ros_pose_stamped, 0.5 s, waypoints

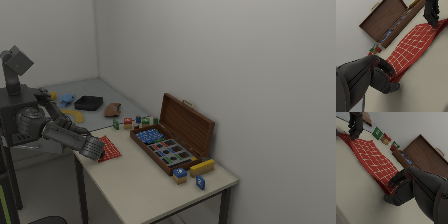R 404 -107 20, 20 6 -98, 94 25 21, 25, tips 13 21 104, 18 58 105, 3 58 105, -10 59 102, -23 60 92. L 410 97 20, 20 -5 -98, -95 25 -21, 26, tips 13 -20 104, 17 -58 105, 3 -59 106, -10 -59 103, -23 -60 92. Base. Camera -117 -1636 1048, 50 76 -42, 84 -54 2
right_pose: {position: {x: 0.4040, y: -0.1074, z: 0.0199}, orientation: {x: 0.606, y: 0.788, z: 0.085, w: 0.064}}
right_gripper: {position: 0.0252}
right_thumb: {thumb_x: 0.0128, thumb_y: 0.0206, thumb_z: 0.1041}
right_index: {index_x: 0.0179, index_y: 0.0584, index_z: 0.1051}
right_middle: {middle_x: 0.0035, middle_y: 0.0584, middle_z: 0.1055}
right_ring: {ring_x: -0.0105, ring_y: 0.0589, ring_z: 0.1021}
right_little: {little_x: -0.0233, little_y: 0.0604, little_z: 0.0921}
left_pose: {position: {x: 0.4103, y: 0.0968, z: 0.0201}, orientation: {x: -0.606, y: 0.789, z: -0.081, w: 0.065}}
left_gripper: {position: 0.0261}
left_thumb: {thumb_x: 0.0125, thumb_y: -0.0200, thumb_z: 0.1045}
left_index: {index_x: 0.0175, index_y: -0.0585, index_z: 0.1055}
left_middle: {middle_x: 0.0029, middle_y: -0.0589, middle_z: 0.1055}
left_ring: {ring_x: -0.0105, ring_y: -0.0591, ring_z: 0.1025}
left_little: {little_x: -0.0231, little_y: -0.0602, little_z: 0.0921}
base: {forward: 0.0000, left: 0.0000, turn_left: 0.000}

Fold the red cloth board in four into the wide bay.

right_pose: {position: {x: 0.3740, y: -0.1073, z: 0.0196}, orientation: {x: 0.606, y: 0.788, z: 0.084, w: 0.064}}
right_gripper: {position: 0.0249}
right_thumb: {thumb_x: 0.0129, thumb_y: 0.0204, thumb_z: 0.1041}
right_little: {little_x: -0.0233, little_y: 0.0606, little_z: 0.0921}
left_pose: {position: {x: 0.3809, y: 0.0967, z: 0.0206}, orientation: {x: -0.606, y: 0.789, z: -0.081, w: 0.065}}
left_gripper: {position: 0.0262}
left_thumb: {thumb_x: 0.0126, thumb_y: -0.0199, thumb_z: 0.1045}
left_little: {little_x: -0.0230, little_y: -0.0604, little_z: 0.0921}
base: {forward: 0.0001, left: -0.0001, turn_left: 0.000}
